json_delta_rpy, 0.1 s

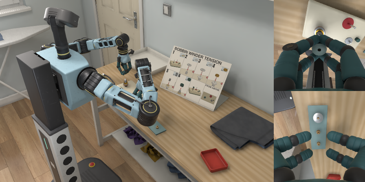R 362 -254 150, 7 0 -100, 97 -21 7, 23, tips 19 -20 109, 19 20 109, -19 20 109, -19 -20 109. L 455 36 168, 0 1 -100, 8 -100 -1, 0, tips 19 6 131, 19 -6 131, -19 -6 131, -19 5 131. Base. Camera -474 -1162 1032, 54 63 -56, 74 -67 -5

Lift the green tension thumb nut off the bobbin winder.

{"right": {"position": {"x": 3.5, "y": 9.7, "z": 0.3}}, "left": {"position": {"x": 0.3, "y": 3.1, "z": 7.5}, "rotation": {"roll": -0.2, "pitch": -0.4, "yaw": 0.0}}}
